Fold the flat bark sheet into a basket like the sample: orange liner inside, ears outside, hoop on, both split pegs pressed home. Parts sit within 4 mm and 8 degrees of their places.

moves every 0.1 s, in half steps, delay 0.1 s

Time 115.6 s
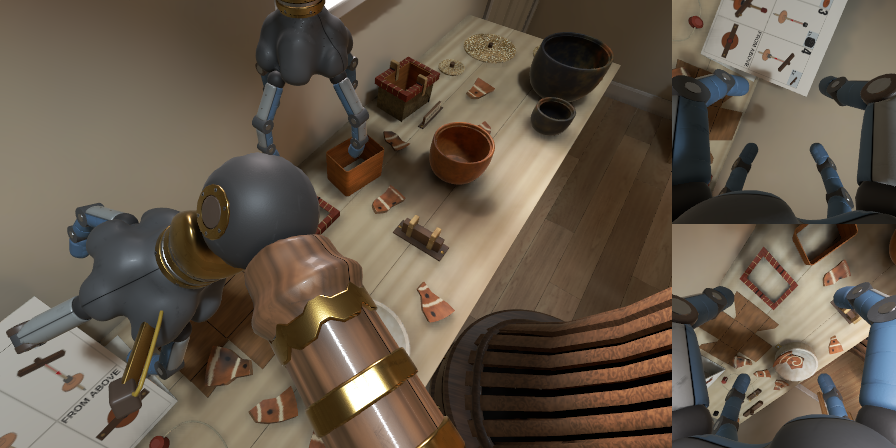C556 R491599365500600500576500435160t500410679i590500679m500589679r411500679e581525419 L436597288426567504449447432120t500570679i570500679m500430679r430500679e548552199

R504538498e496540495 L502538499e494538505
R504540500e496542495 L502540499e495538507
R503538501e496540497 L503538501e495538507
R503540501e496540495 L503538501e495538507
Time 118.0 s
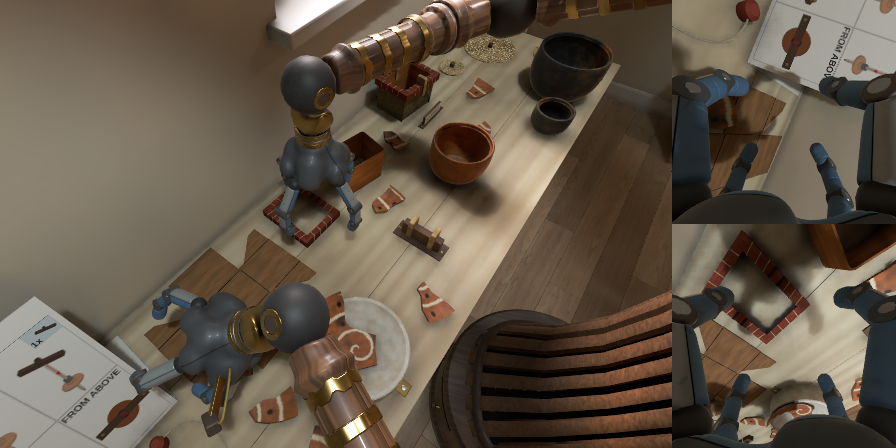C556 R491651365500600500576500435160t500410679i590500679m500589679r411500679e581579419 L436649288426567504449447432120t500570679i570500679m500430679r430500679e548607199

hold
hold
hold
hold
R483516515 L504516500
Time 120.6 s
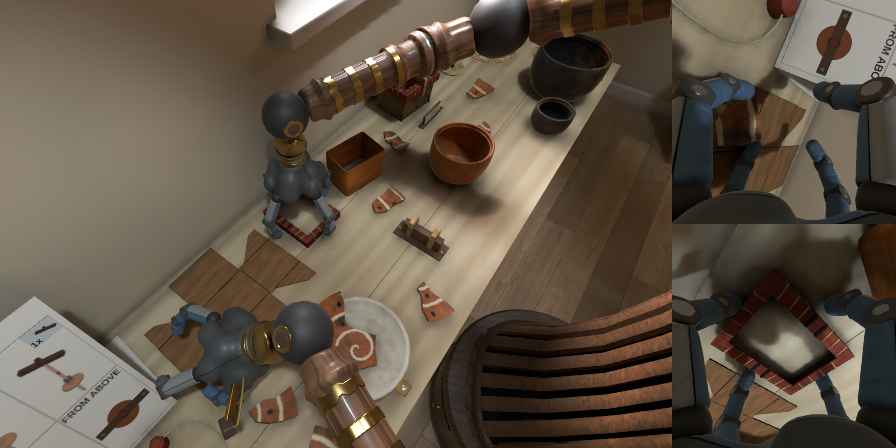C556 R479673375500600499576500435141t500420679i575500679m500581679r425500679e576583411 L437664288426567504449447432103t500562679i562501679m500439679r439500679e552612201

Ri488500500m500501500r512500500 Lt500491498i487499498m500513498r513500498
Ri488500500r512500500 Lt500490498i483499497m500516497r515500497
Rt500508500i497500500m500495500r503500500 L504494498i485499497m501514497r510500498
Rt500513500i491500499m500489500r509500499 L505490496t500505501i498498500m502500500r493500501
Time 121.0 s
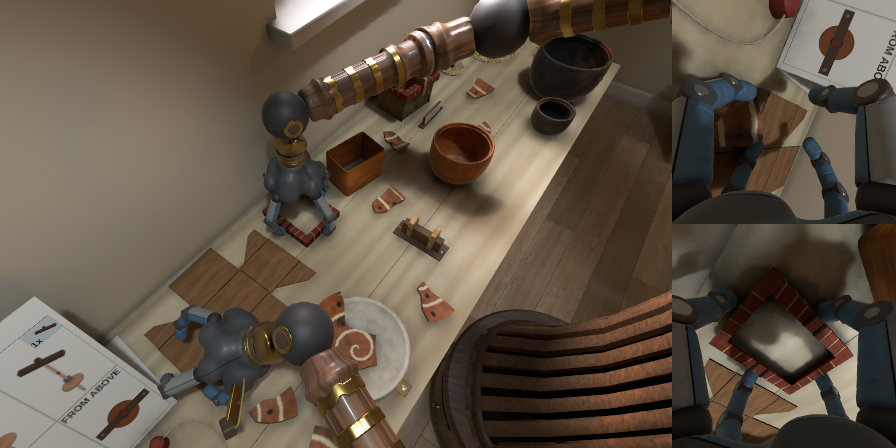C556 R479673375500600499576500435149t500413679i566500679m500582679r434500679e576583411 L437665288426567504449447432090t500553677i559502679m498443679r450500677e552613201

Rt500516500i484500497m500483500r515500497 L505490491500498500500
R504494500r516500497 L508492485i501497501m504498500r490500502
R507470496 L513496480500500500500t500502501m505501500
R513444494 L513498476
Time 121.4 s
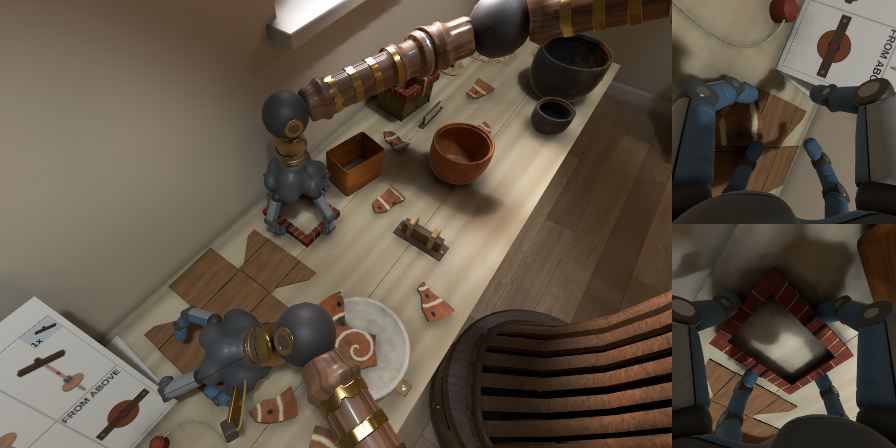C556 R479672375500600499576500435139t500420679i566500679m500579679r435500679e576583411 L438664287426567504449448432096t500557678i557500679m497441679r445500678e553613200

R526436494 L514500473m507503500
R542442495 L512502474m508506500
R558450496 L509506478m510509499
R567460496 L507506479m513511499
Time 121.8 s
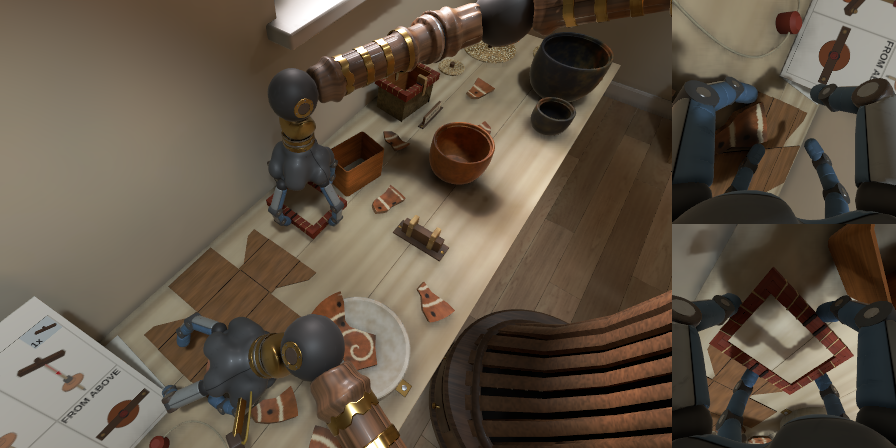C556 R484660374499600500576501435139t500420679i566500679m500579679r435500679e580581418 L440663283426567505449449431102t500557679i557499679m490435680r443500679e557614196

R558470496e530500530 L506506481m516513498
R541480498 L505504484i500501500m519515498
R521490498 Lm521517497
L501504484m523519496
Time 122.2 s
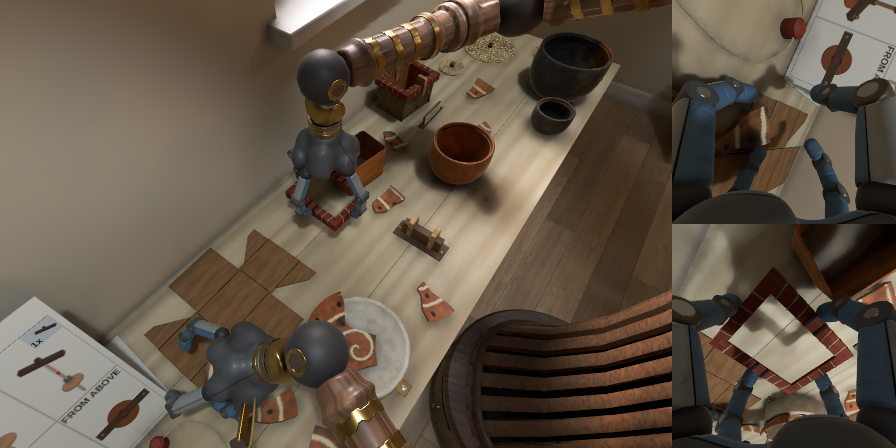C556 R496653374499600500576501435139t500420679i566500679m500579679r435500679e588582425 L442664282425566505450449430103t500557679i557500679m486434680r443500679e558615195

Lm524520496
Lm526521495
R503496496 Lm527523494
Lm529524494
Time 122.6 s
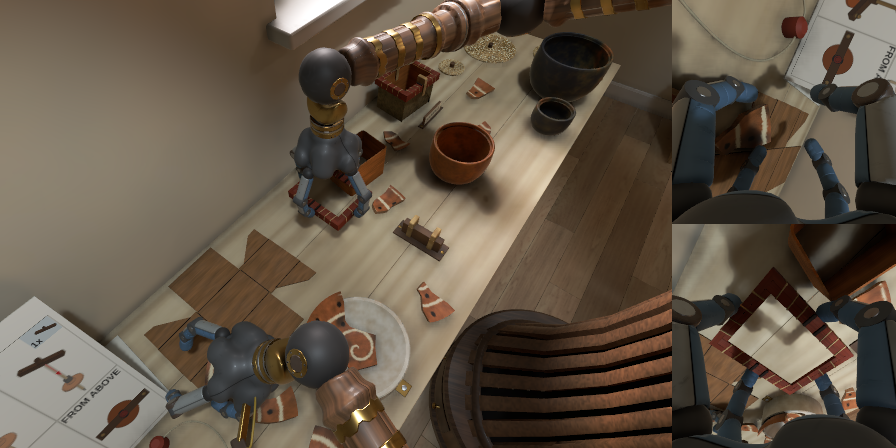C556 R497653373500600499576500435139t500420679i566500679m500579679r435500679e588582425 L442664282426567506449450430102t500557679i557500679m487435679r443500679e559615195

R526496494 L497498486t500506500i507500500m530519494r493500500
R569494491500498500500 L494492492t500512500i512500500m531512494r487500500
R599492489 L490486498t500517500i517500500m531505495r483500500
R607492487e566520534 L489482505t500514500i515500500m530502495r485500500
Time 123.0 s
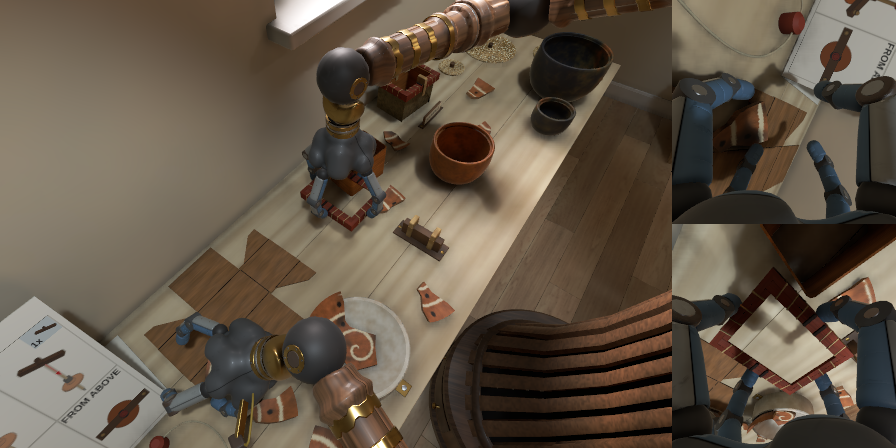C556 R506653372499600499576500435139t500420679i566500679m500579679r435500679e593584428 L440663284426567506450450430112t500565679i565500679m495434679r435500679e558615196

R607492487 L492480515493508499500m528502495r491500500
R607494488 L498478528494516501500m522504496
R607498488501498497500 L501478538494522501500m515503497
R608500489 L503482552496528502500m489494503
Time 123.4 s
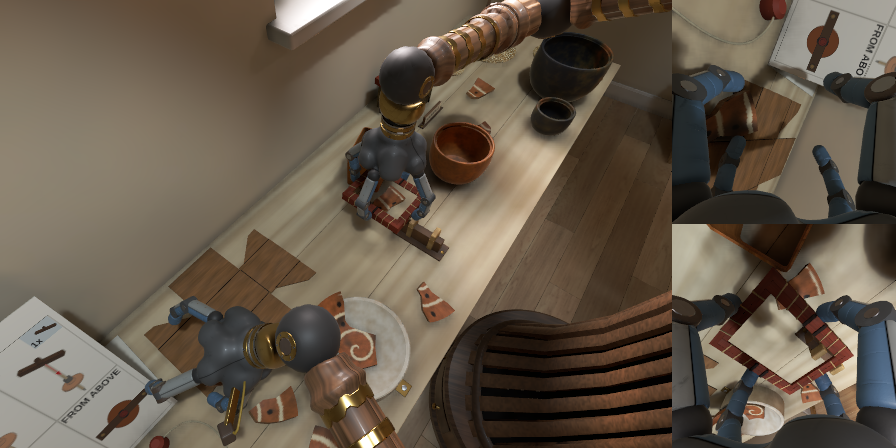C556 R530651369498600499576501436139t500420679i566500679m500579679r435500679e609589435 L439658288426566509445448434123t500576679i577500679m525433674r424500679e553612197

R607500490 L502484559499530503500m480491505
R607500490 L504488563501528502500m480492504
R608500489e565504519 L504490563500528500500m489495502
R607500488e551472535 L504492563502530499500m492498500
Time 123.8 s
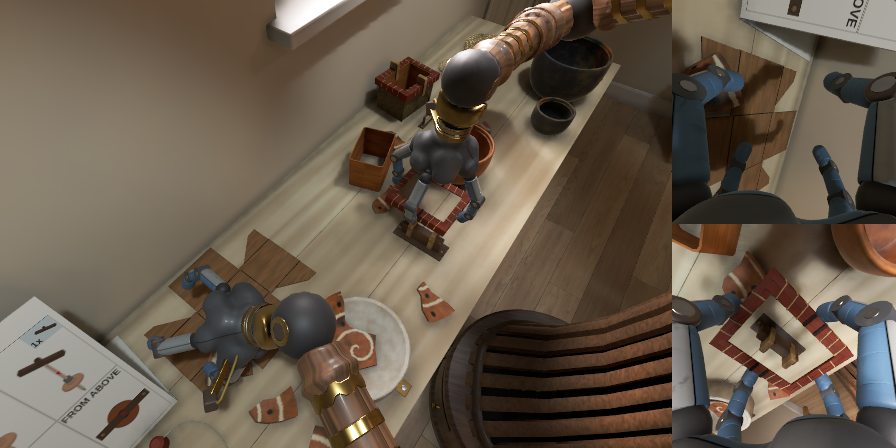C556 R553651367498600500577501436139t500420679i566500679m500579679r435500679e625593440 L439656303429566524433447448132t500576679i577500679m506425679r424500679e547607198

R602506490e548468534 L501494557503530501500m495499500
R594516492 L501502553501526502500
R582534491498498496500 L501510544501522502500
R565552492 L504518540503520501500
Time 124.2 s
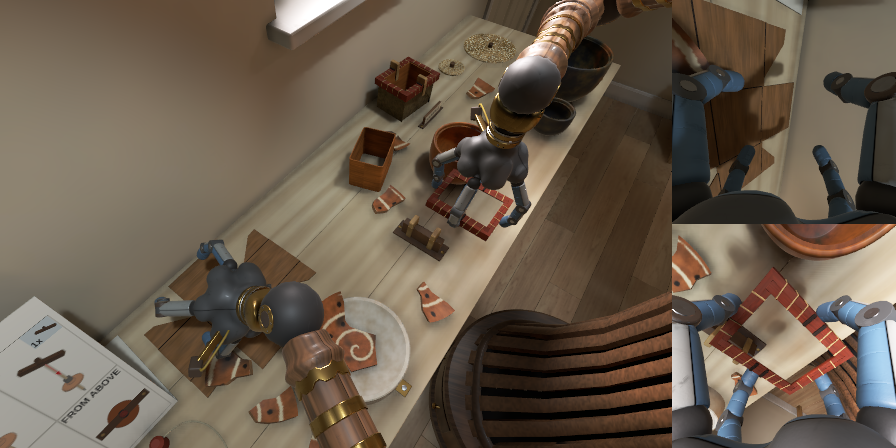C556 R574654365499600500577501436139t500420679i566500679m500579679r435500679e639589446 L440656316435565538425446463133t500576679i577500679m500424679r424500679e540601200

R548560494 L503522534503518501500
R534560497 L502522528501514502500
R523552498e521514492 L500518518500510500500
R513538498e513514491 L502516508
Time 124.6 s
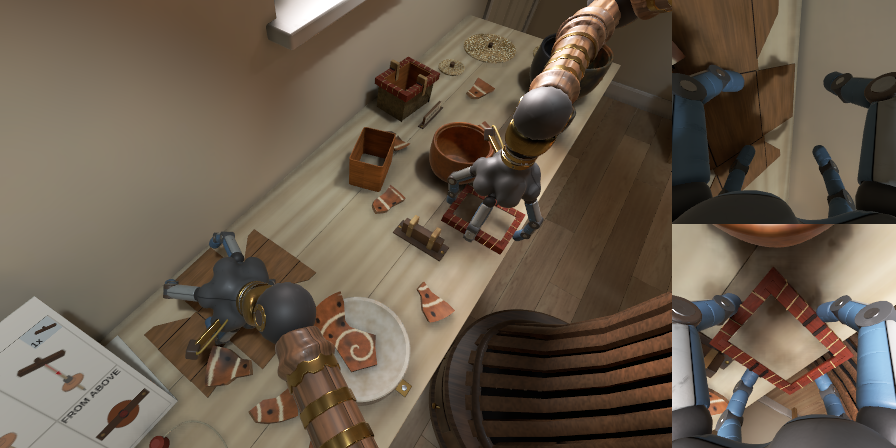C556 R584667364500600499577500437139t500420679i566500679m500579679r435500679e648591446 L440661324439564546421446471133t500576679i577500679m500424679r424500679e537598203

R505524497i484501497r515501497 L503512501
R502516499 L504508498
R502508499 L501506497
Li501498500m501498500
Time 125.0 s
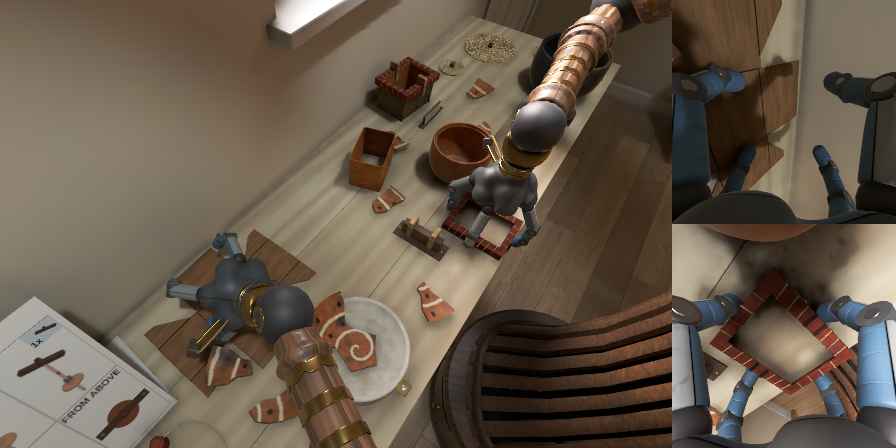C556 R585673364500600499577500437139t500420679i566501679m500579679r435501679e650593445 L440663324440565547420446473132t500576679i576502679m499425679r424500679e537598204

R499500498 Li502497500
Lm502497500
Li503496500
Rt500505500i492500499m500492500r508500499 L501504502m503496501
R502500499t500501500i500500501m500500501r501500500 L498504505
Rt500499500i501500500m500501500r499500500 L497504508503502501500i503495500
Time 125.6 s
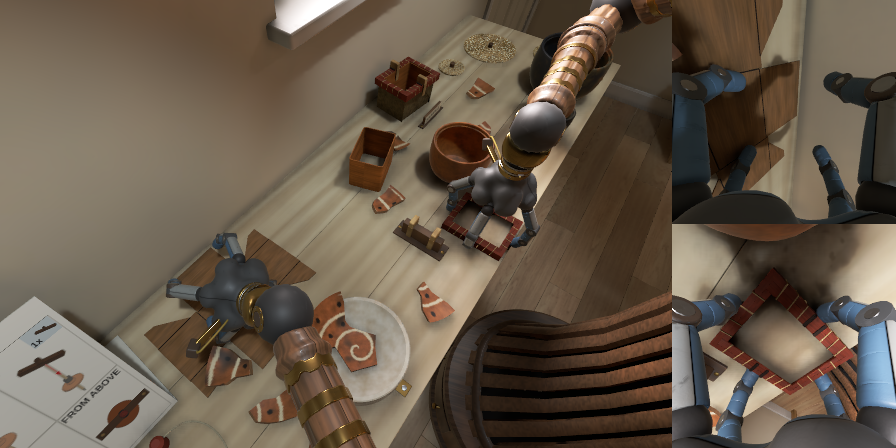C556 R585673364500600499577500437139t500420679i566501679m500579679r435501679e650593445 L440663324440565547420446473131t500576679i576502679m499425678r424500679e536598204

Rt500498500i501500500m500501500r498500500 L498504510m503495500
Rt500498500i502500500m500502500r498500500 L499506512501502502500
Rt500497500i503500500m500502500r497500500 L502506513501502502500m502494500
Rt500493500i514500500m500508500r488500500 L503506512503502501500i503496501
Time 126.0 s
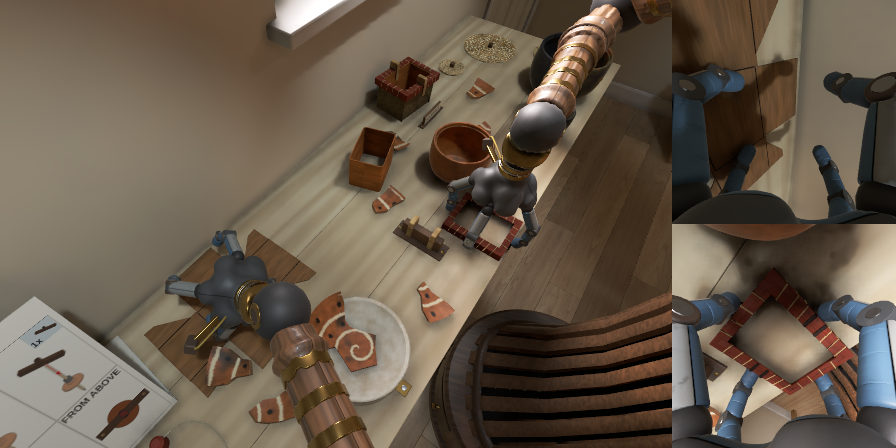C556 R585673364500600499577500437144t500418679i568501679m500581679r432501679e650593445 L439663326441565548420446474131t500576679i577501678m501425679r424500679e535597205

Rt500488500i528499499m500513500r478500500 L506506513503504501500
R502492499t500486500i536499497m500517500r475499500 L508506512503504501500i502495501m500492501
R502480499t500483500i537499495m500518500r477499500 L508506512503504501500
R502460499t500487500i519500498m500516499r480499499 L510506511503506501500m500491500
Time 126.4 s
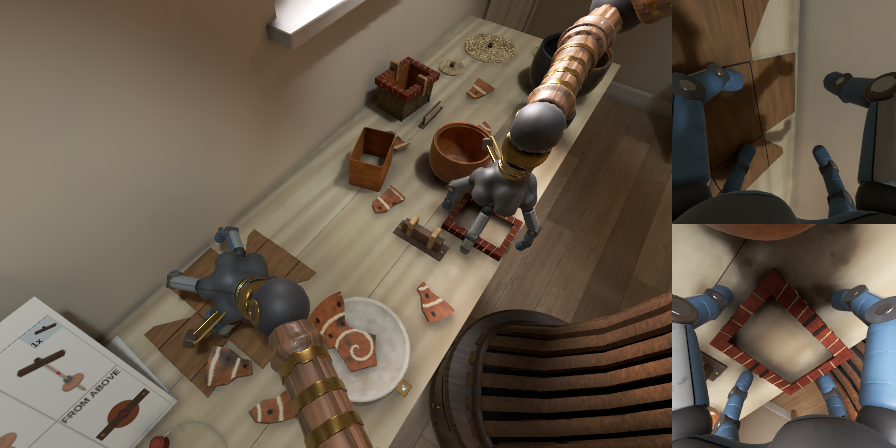C556 R585672364500600499577500437168t500406679i592500679m500594680r413501679e650593445 L440663328442565549419446476131t500576679i578501679m501426679r424500679e534596206

R502442499t500491500i506500501r486500499e493488508 L510506511503506501500
R488430508505498502500t500494500e476484510 L510506511504506498500i501494500m500490500
R466424521513492505500i497500502m500501500e448474512 L512506510504506498500m500489500
R446424531520488508500t500500499m500499500e427464511 L511506508m501490500
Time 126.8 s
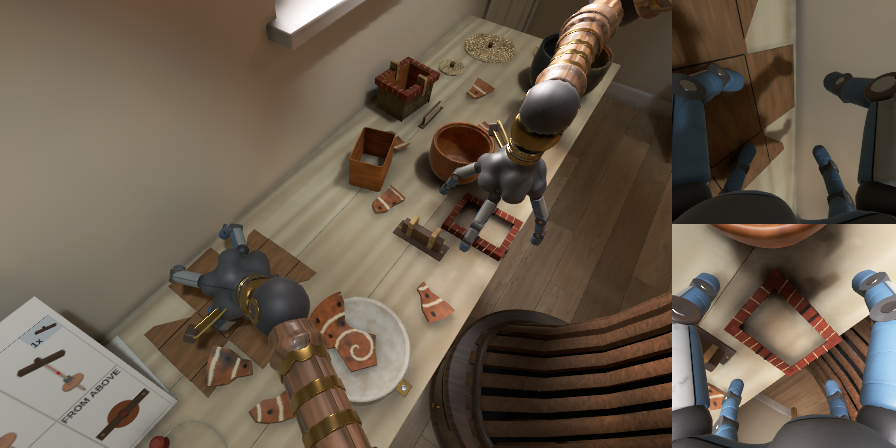C556 R584661365499600501578501437195t500391679i611500678m500610678r392500678e648590447 L441663330444565551419446480132t500576679i577501679m500425679r424500679e533594206

R437432535522486509500t500502500e420458510 L512506507502504499500m501490500
R430444539527486509500e415456508 L513506509502506499500
R425454543529484510500e418452505 L513506509504506498500m502489499
R425460543530484512500e423448502 L512506507504506498500
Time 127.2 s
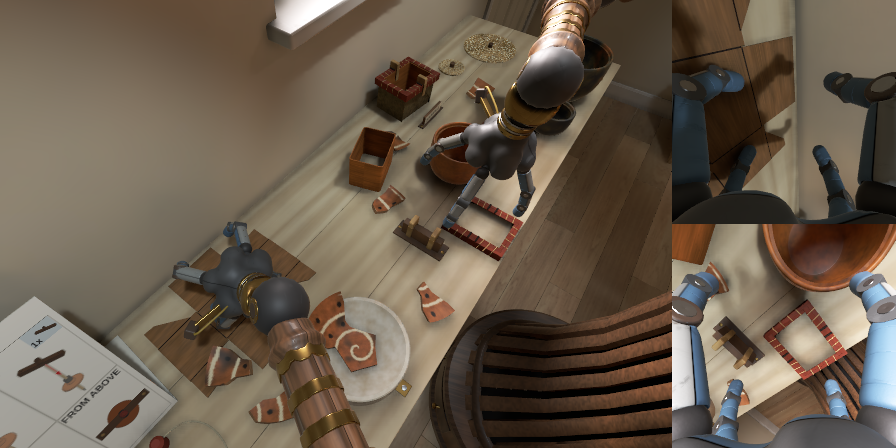C556 R570646374492598517583516446195t500391679i609500678m500609679r392500678e632581449 L443663332446565553418446483132t500576679i577500679m499424679r424500679e532593206

R425462543529484515500 L514506506502506499500
R424464544531484514500 L515506508m503491500
R424464544530482512500 L513506509502504499500
R424464544530482512500 L513508509502504499500
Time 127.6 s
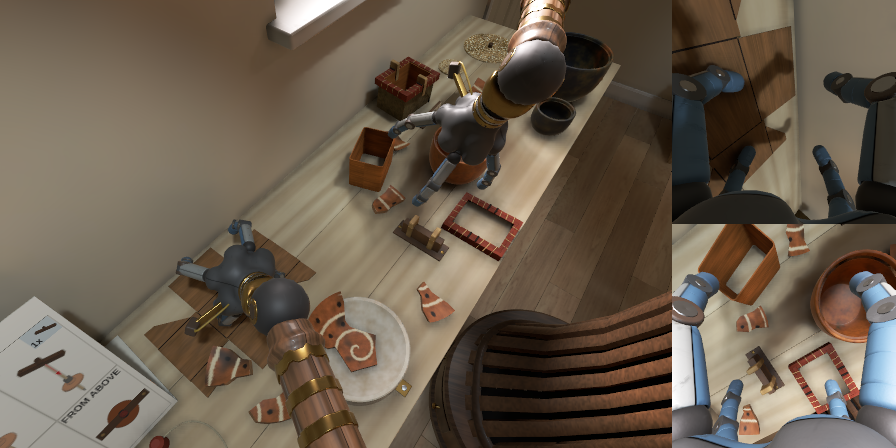C556 R553637384480591536586534463195t500391679i609500678m500609679r392500678e616569450 L444663333448565556417446486134t500576679i577500679m499423679r424500679e531591206

R424462546529484515500 L513508509502504499500
R426464545529484515500 L514506511502504499500
R426464545529482515500 L514506511502504499500
R426466545529482513500 L513508509i502495500m503489499
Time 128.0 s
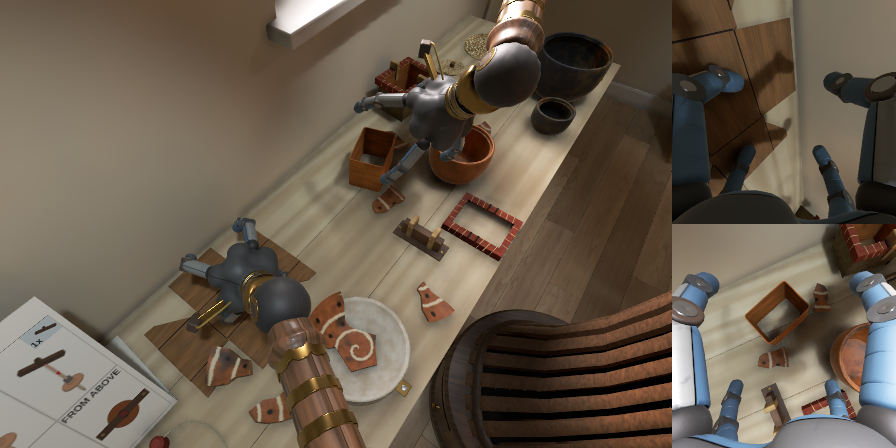C556 R535629395467579552586548483195t500391679i609500678m500609679r392500678e605555449 L446663334450565557417446488133t500576679i577500679m500424679r424500679e530590206

R427466547529484513500 L512508507502502499500
R431478545526486512500 L512506505502502499500
R441498538520488510500
R453520532514492506500
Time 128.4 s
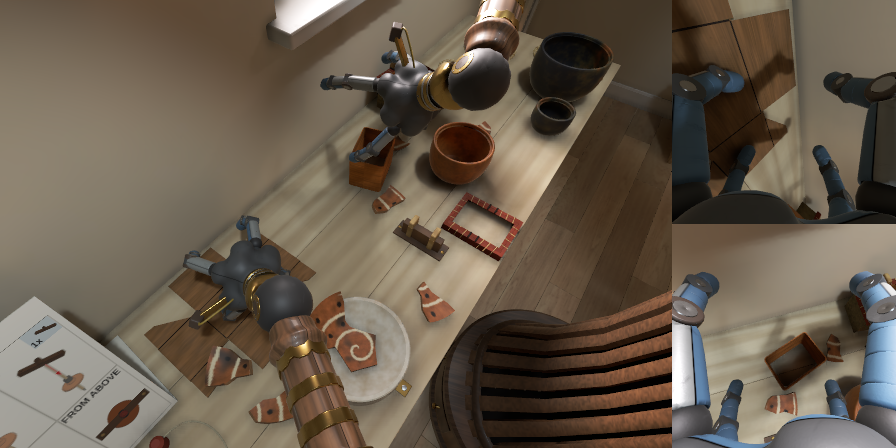C556 R518622405453563562582556505195t500391679i609500678m500609679r392500678e598544447 L447662336451565558417446490133t500576679i577500679m500424679r424500679e530589206

R467540527 Lm502489500
R478546520
R488536512
R496522506e504520500
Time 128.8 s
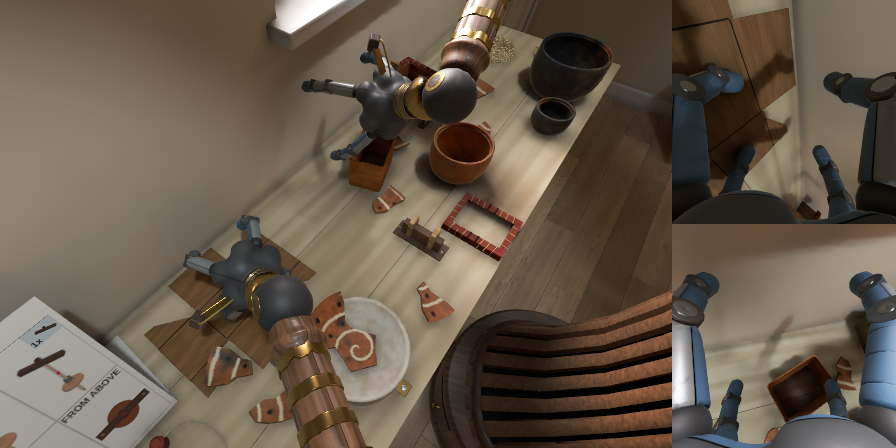C556 R509628412450557565581558511195t500391679i609500678m500609679r392500678e596545446 L447662336451565558416446490133t500576679i577500679m500423679r424500679e530589206

R499508503 Li502496500
hold
L505508502
hold
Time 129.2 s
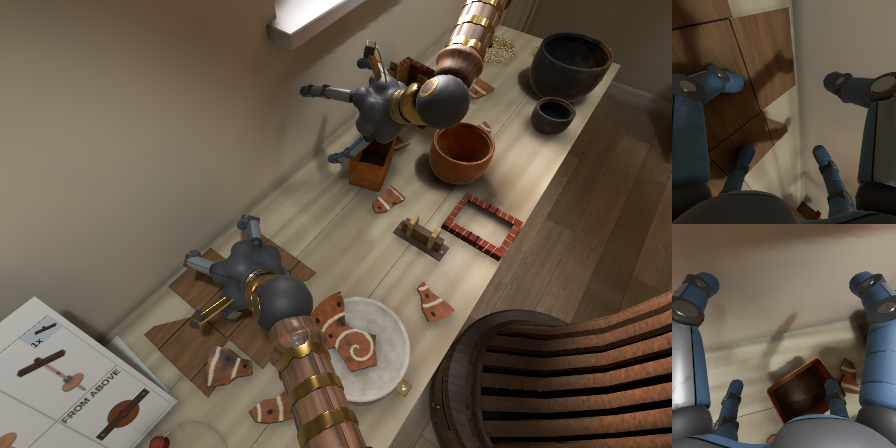C556 R508631413450557564581558511195t500391679i609500678m500609679r392500678e596548446 L447662336451565558416446490133t500576679i577499679m500423679r424500679e530589205

R506500499500492500500 L504498498497498495500t500506500i508496500m502483500r494500500
R511500499500480500500 L503480492488494486500t500511500i516496500m502476499r489500500
R517498503500472500500 L501472484480490478500t500516500i524498499m502470497r484500500
R521498501500470500500 L500478482478488477500t500516500i522501499m501476496r482500500
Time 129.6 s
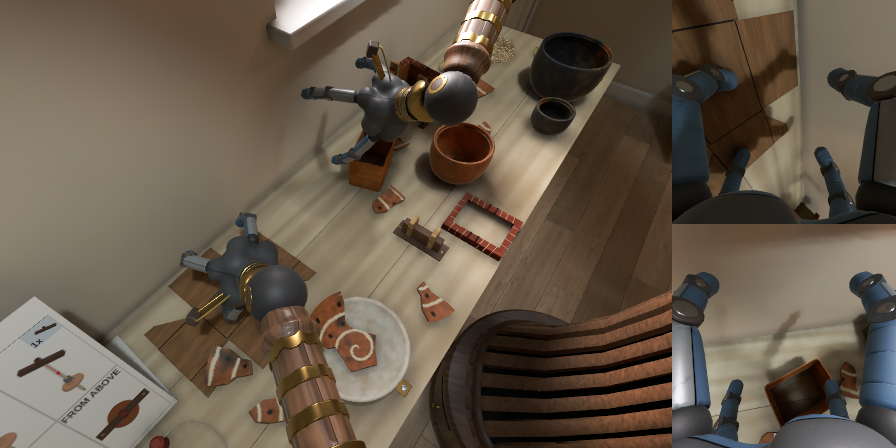C556 R509632413444558559579558519195t500391679i609500678m500609679r392500678e599545448 L447660334454571553413452491158t500584679i587496679m501406679r416500679e527585206

R521498501500470500500 L498488483477490476500t500515500i515504499m499490499r482500500
R518498500498470501500 L497496481477490476500t500515500i512504500m498496502r482500500
R516498501498470501500 L497498481477490476500
R516498501500470500500 L497502481477490476500t500507500i503501501m499501502
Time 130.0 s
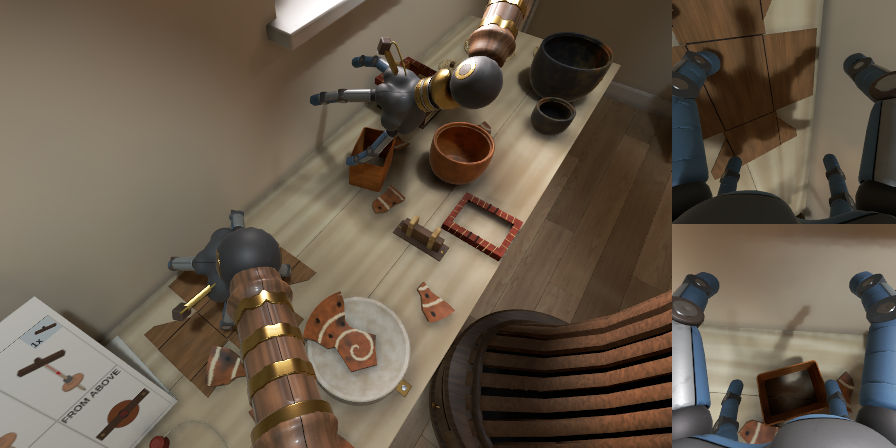C556 R512631412431557545573558537195t500391679i609500678m500609679r392500678e609538454 L447659330465586536406466490195t500605679i609500678m500389678r393500679e519573213

R516502501500472500500 L496502482478490477500
R515510499500476500500 L496504482476490478500
R511522499500482500500 L496508482475490477500
R506532499498490501500 L497512481477490476500
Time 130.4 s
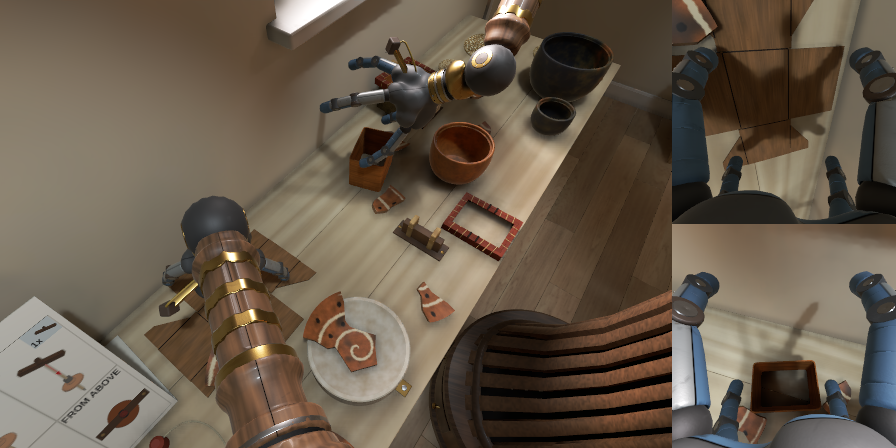C556 R515633412424557531564558550195t500391679i609500678m500609679r392500678e618531457 L446661325479596518403481487195t500609679i610500679m500390679r390500679e514566224

R504540498 L497516481478488477500
R502536499 L496514482478488477500
R501530497 L497512484480492481500
R501520497 L500508487485494487500
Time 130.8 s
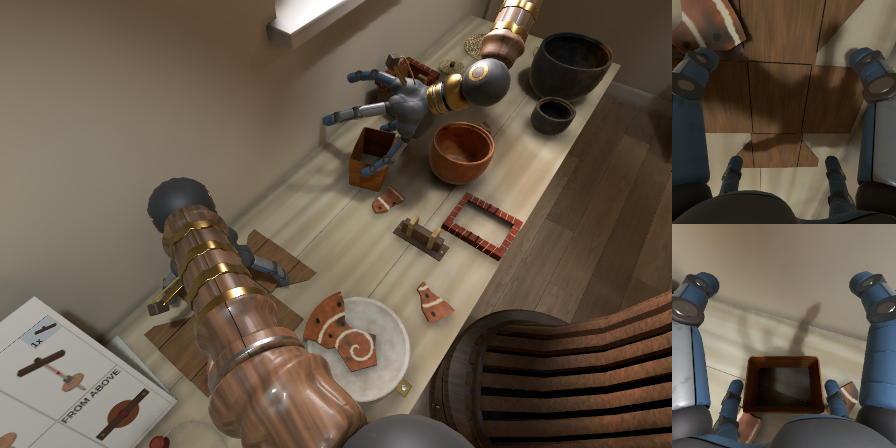C556 R515642412423557528563558552195t500392679i609500678m500609679r392500678e620537458 L446664321496600501402497481195t500609679i610500679m500390679r390500679e513565241

R503510496 L502504490492496493500
R503502496
hold
L501498497
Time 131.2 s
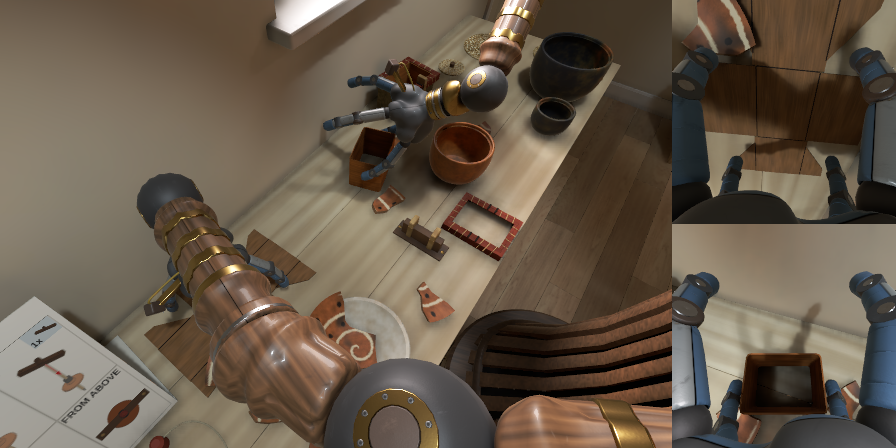C556 R515644412423557528563559552195t500392679i609500678m500609679r392500678e620540458 L446666320502600496402501478195t500609679i610500679m500390679r390500679e514565249

hold
hold
hold
R500498496
hold
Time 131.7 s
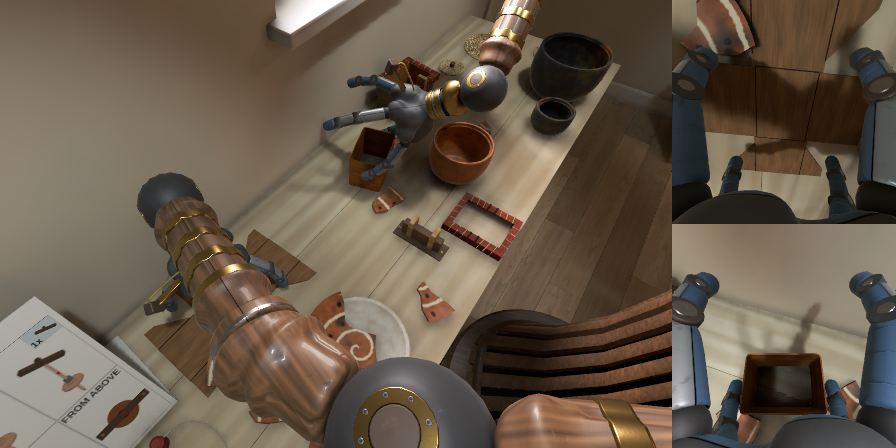C556 R515644412423557528563559552195t500392679i609500678m500609679r392500678e620540458 L446666320501600496402500479195t500609679i610500679m500390679r390500679e514565250

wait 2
Li502500499r498500499
Li512500495r489500495
Li521500490r483500492
Li530500482r476500487
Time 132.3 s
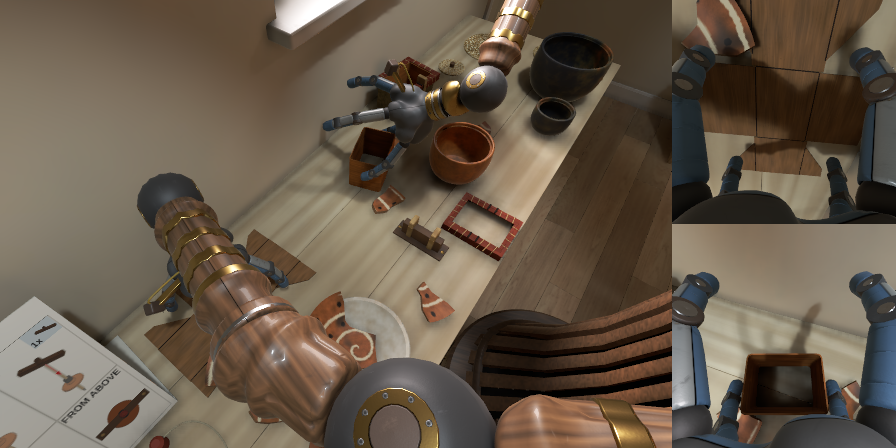C556 R515644412423557528563559552195t500392679i609500678m500609679r392500678e619540457 L446666320501600496402500479195t500609679i616500677m500390679r384500677e514565249

Li521500486r477500486
Li515500489r481500486
Li508500493r488500491
Li505500496
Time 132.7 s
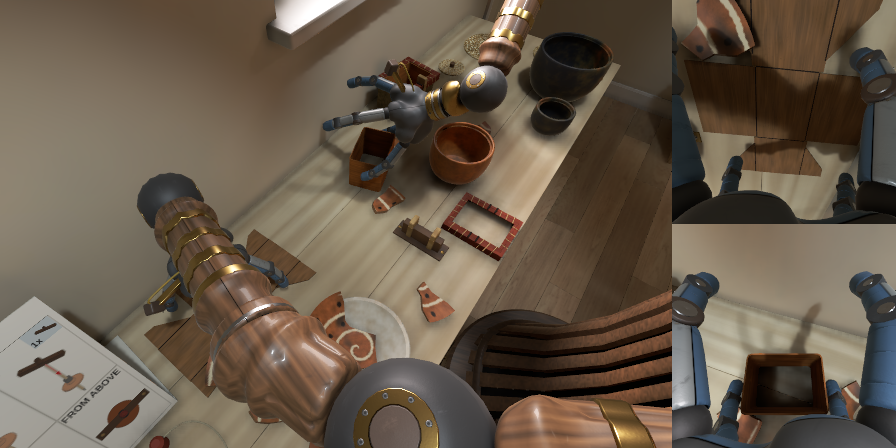C556 R515644412423557528563559552195t500392679i609500678m500609679r392500678e619540457 L446666320501600496402500479195t500610679i642500661m500390679r358500661e514565249

hold
Rt500505499i493500500m500494500r507500500 L503502496t500495499m500506500
Rt500511499i488500500m500488500r512500500 L505510496t500489500m500511500
Rt500511500i487500500m500488500r512500500 L505516497t500489500m500511500
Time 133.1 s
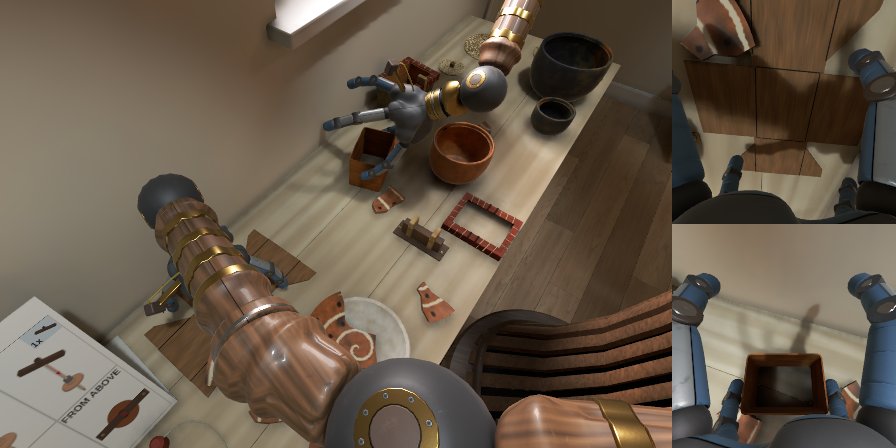C556 R515644412423557528563559552191t500395679i605500679m500605679r396500679e619540457 L446666320501600496402500479192t500606679i646500657m500394679r354500657e514565249

Rt500509500i495500500m500495500r505500500 L504520498t500491500m500511500
Rt500500501r501500501 L503520496t500494500m500511500
Rt500497502i495500502m500494502r506500502 L503518496t500495500m500511500e506506522
Rt500500502i489500502m500489502r512500502 L502514499t500495500m500504500
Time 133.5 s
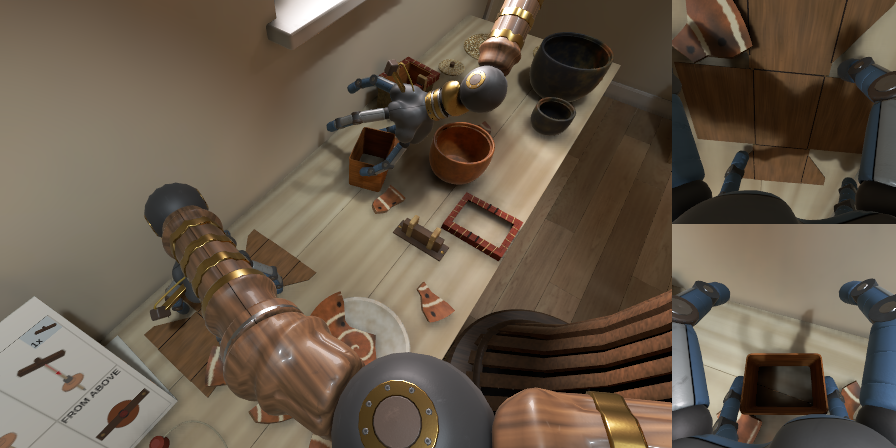C556 R515644412423557528563559552175t500403679i597500679m500598679r403500679e619540457 L446671320502600496402501479166t500594679i646500658m500409679r354500657e515567251

Rt500504501i487500502m500487502r514500502 L501508497t500493500m500504500
Rt500506501i488500501m499485501r515502501 L503506496t500497500m500501500
Rt500506500i492500500m497487501r513503501 L503504496t500501500i498500502m500507500r502500502
Lt500497500i493500506m500513500r506500505
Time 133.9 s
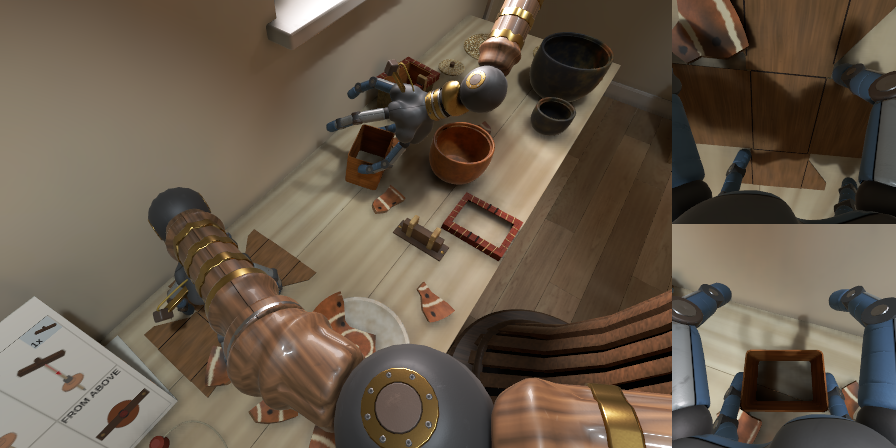C556 R515644412423557528563559552165t500406681i583500681m505591680r410496680e619540457 L446673320501600496402500479156t500588679i646500658m500413679r354500657e515568252

Rt500498498i513500498m495504499r494505499 Lt500494500i492500506m500517500r507500506
Ri514500498m494505499r493506499 Lt500492500i492500506r508500506
R501496497m494505499r493506498 Lt500493500i492500506m500507501r508500506
R501490497m495502499r497505499 Lt500495500i492500505m500509500r508500506
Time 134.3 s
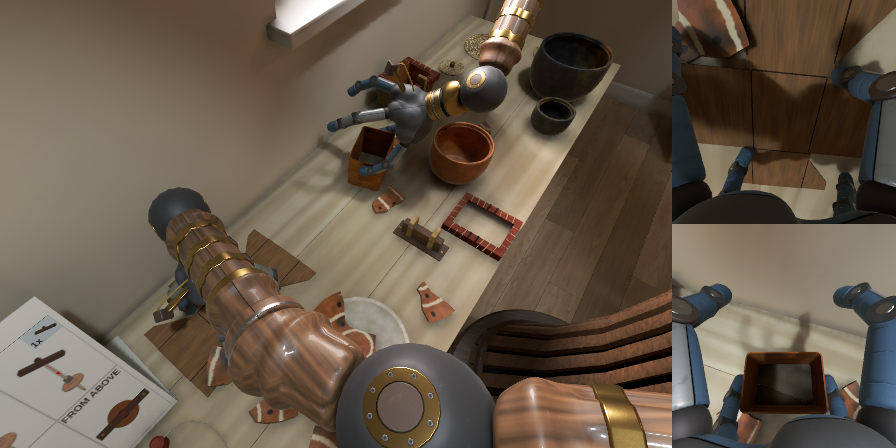C556 R515644412423557528563559552170t500406679i592500679m501596679r404499679e619540457 L446673320502600496402501478146t500586679i637500664m500420679r362500664e515568253

R501482497 Lt500498500i492500505m500507500r508500505
R501476497m497499500r502502500 Lt500499500i492500505m500505500r507500504
R501474497m499497501 Lt500500501i498500502m500504500r503500502
R502476499m499496501r504501501 L500502500i503500498m500503500r497500498
